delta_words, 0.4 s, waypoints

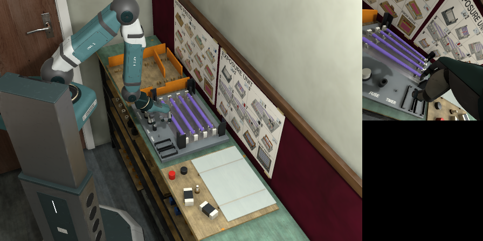R -80 1274 1349, 3 100 0, 97 -3 24, 25, tips 15 19 124, 15 75 126, 7 44 74. Base. Camera 2225, 0 68 73, 100 0 0

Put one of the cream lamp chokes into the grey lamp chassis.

R right 41 near 83 tipaway 3 cw 17 tipright 1 open 7t500495500i500505500m500500500 B500500500
